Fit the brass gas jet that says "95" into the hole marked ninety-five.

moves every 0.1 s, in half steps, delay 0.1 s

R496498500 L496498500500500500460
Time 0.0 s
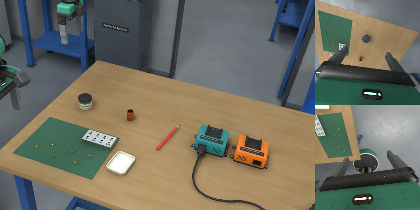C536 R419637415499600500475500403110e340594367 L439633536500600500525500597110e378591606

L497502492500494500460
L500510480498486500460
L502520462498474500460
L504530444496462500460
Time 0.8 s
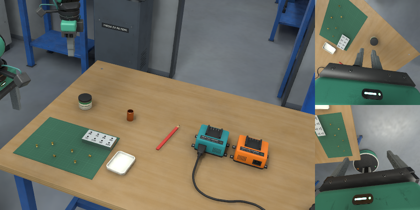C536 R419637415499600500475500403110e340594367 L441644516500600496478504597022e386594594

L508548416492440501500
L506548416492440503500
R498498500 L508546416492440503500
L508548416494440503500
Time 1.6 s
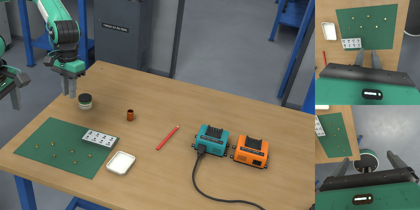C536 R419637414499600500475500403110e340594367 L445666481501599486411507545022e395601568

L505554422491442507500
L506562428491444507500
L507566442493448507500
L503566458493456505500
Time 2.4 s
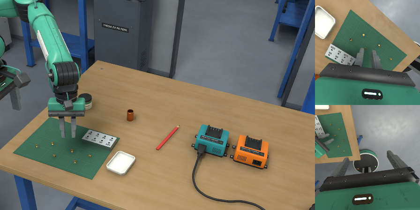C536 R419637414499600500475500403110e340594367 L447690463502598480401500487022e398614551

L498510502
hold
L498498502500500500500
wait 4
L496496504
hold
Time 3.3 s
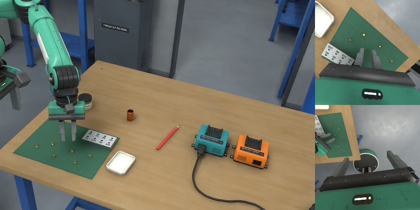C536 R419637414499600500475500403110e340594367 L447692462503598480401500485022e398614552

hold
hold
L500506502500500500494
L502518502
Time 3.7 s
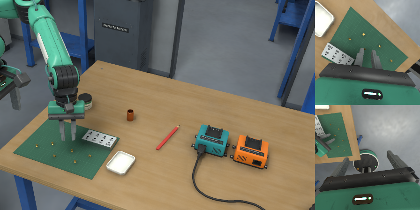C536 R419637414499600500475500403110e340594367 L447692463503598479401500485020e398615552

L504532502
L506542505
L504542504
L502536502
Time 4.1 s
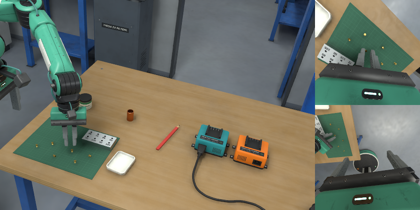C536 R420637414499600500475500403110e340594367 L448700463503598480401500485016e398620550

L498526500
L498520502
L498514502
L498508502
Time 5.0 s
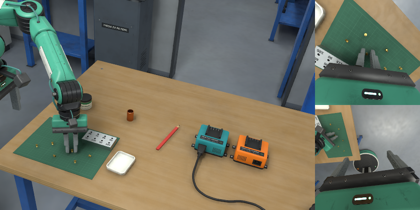C536 R419637414499600500475500403110e340594367 L448706463503598480401500485010e398623549

L498498502500500500497
hold
L498496500500500498497
hold
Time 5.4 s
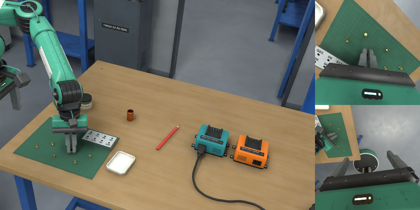C536 R419637414499600500475500403110e340594367 L448706463503598480401500485006e398623549

L498492502
L498482502500500500504
L505468507
L515456512500498500500
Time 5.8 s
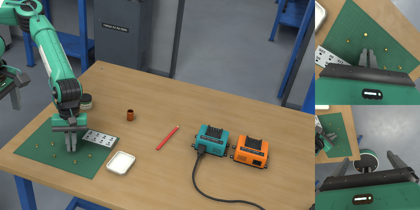C536 R419637414499600500475500403110e340594367 L449702464503598480401500486006e398621550

L533460526500494500500
L558474541500492500500
L573490551500490500500
L575496551500488500500
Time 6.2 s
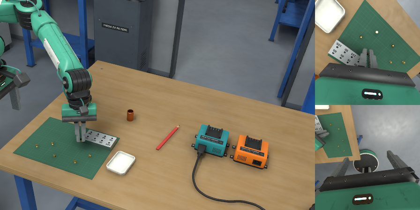C536 R419637414499600500475500403110e340594367 L460697471504598480402500480006e398620551

L565496546500490500500
L556496541502492498500
L543500531502492498500
L532506524500494498500
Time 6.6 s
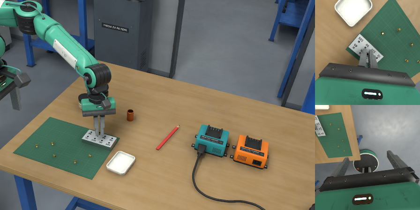C536 R419637414499600500475500403110e340594367 L473697479505598481403500474006e398623547

L519512514
L507514509
L500508502
hold
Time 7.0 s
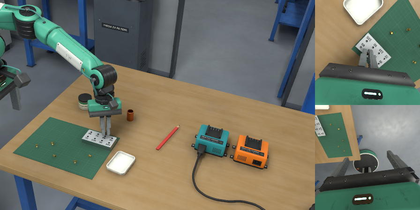C536 R420637414499600500475500403110e340594367 L476700481506598481404500473006e397626545

L496498502
hold
hold
L496500502
L494504503
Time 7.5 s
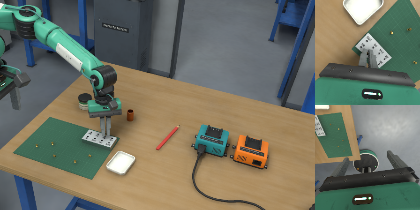C536 R419637414499600500475500403110e340594367 L476700481506598481404500473006e397626545

L494506503
L496504504
L498502502
L496500502
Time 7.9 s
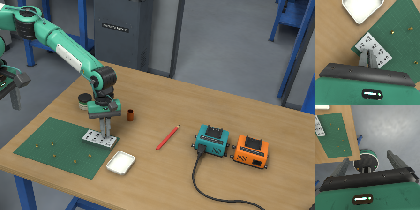C536 R419637414499600500475500403110e340594367 L475701481506598481404500473006e397627545

hold
hold
L496498502
hold
hold
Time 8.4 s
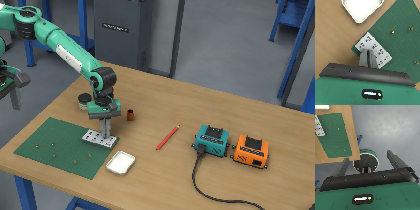C536 R419637414499600500475500403110e340594367 L475702481506598481404500473006e397627545

hold
L498500502
L498504502
L496504502
L496502502
hold
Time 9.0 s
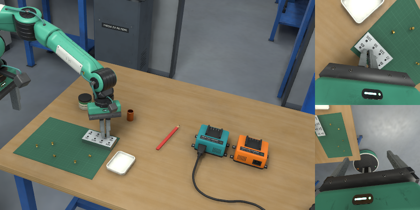C536 R419637414499600500475500403110e340594367 L475702481506598481404500473006e397627545

hold
L496498502500498500512
hold
L496498502500500500500
hold
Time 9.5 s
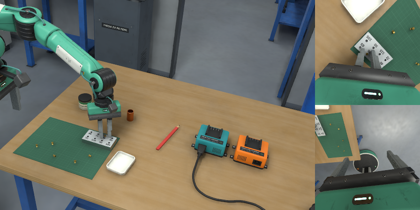C536 R420637414499600500475500403110e340594367 L475703481506598481404500472018e397627545

L496492502
L498482502
L498468502500500500540
L496454502500500500540
L496438502500500500529
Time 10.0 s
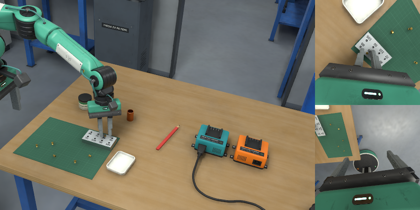C536 R419637414499600500475500403110e340594367 L475699481506598481404500472041e398624546

L498424502e500458498
L498422500
L498430500
L496448500
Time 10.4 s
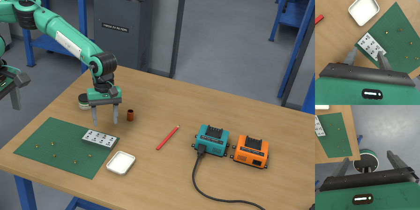C536 R419637414499600500475500403110e340594367 L475684481506598481404500472060e398615548

L496464502
L496480502
L498490502
hold
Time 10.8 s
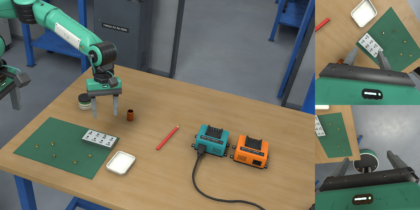C536 R419637414499600500475500403110e340594367 L475678481506598481404500472060e398613549

hold
hold
hold
hold
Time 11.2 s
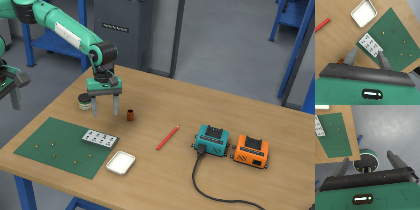C536 R419637414499600500475500403110e340594367 L475678481506598481404500472060e398613548

hold
hold
hold
hold
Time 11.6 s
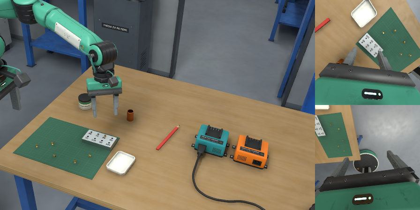C536 R419637414499600500475500403110e340594367 L475678481506598481404500472060e398613548

done
